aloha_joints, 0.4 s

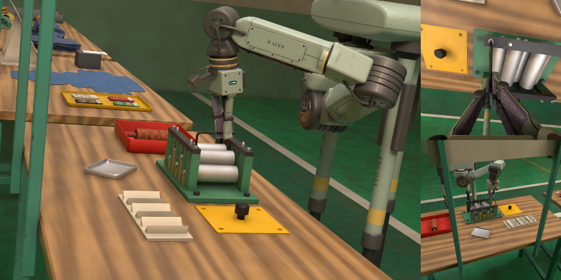R joints -81 109 70 112 58 108 -42, 567 142 152, -18 0 -98, 6 -100 -1, 3. Torso joints 618. Base. Camera 1219 1562 474, -39 -90 -22, -92 37 13
[-1.417, 1.902, 1.223, 1.958, 1.008, 1.893, -0.733, 0.03, 0.618, 0.000, 0.000, 0.000]

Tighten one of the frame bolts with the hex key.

[-1.437, 1.914, 1.226, 1.957, 1.063, 1.915, -0.414, 0.00, 0.617, 0.000, 0.000, 0.000]
